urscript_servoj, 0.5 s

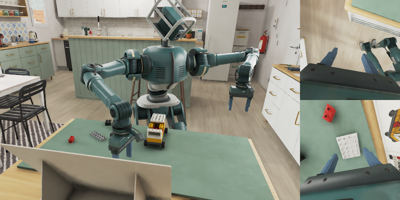R joints 95 47 -109 71 -82 77 -27, 554 -352 48, 1 -1 -100, 76 -65 1, 78. L joints 121 73 -123 124 -84 83 23, 359 310 108, -1 1 -100, -44 -90 0, 75. Torso joints 351. Base. Camera 1192 -432 546, -89 26 -36, 27 96 1
servoj([1.6600, 0.8231, -1.8944, 1.2389, -1.4357, 1.3453, -0.4664]) # right
rq_move(75) # right
servoj([2.1096, 1.2664, -2.1421, 2.1693, -1.4720, 1.4510, 0.4004]) # left
rq_move(81) # left
set_torso([0.351])
set_base([0.000, 0.000, 0.0000])

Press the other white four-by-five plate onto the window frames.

servoj([1.6150, 0.8102, -1.8944, 1.2081, -1.4358, 1.3087, -0.4740]) # right
set_base([0.000, 0.000, -0.0002])
